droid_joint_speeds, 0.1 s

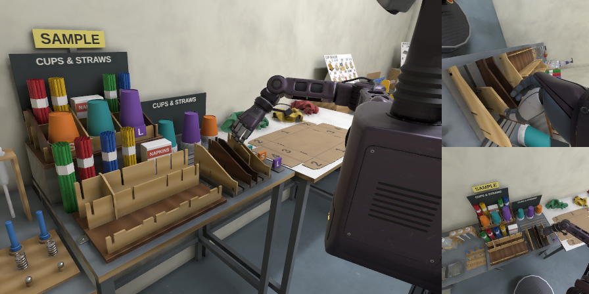R joints 113 87 -113 98 118 -61 -91, 447 -379 111, 42 -14 -90, 10 99 -10, 26, tips 13 20 105, 18 58 106, 3 59 105, -11 59 102, -23 61 92. Torso joints 568. Base. Camera 116 448 452, 41 -82 -39, -88 -47 5

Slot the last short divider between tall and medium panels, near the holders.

[-0.20, 0.00, -0.08, 0.00, 0.03, 0.24, -0.15, 0.81, 0.000, 0.029, 0.000, 0.000, -0.035, 0.000, 0.000, -0.026, 0.000, 0.000, -0.025, 0.000, 0.000, -0.025, 0.000, 0.000, 0.000, 0.000, 0.00]
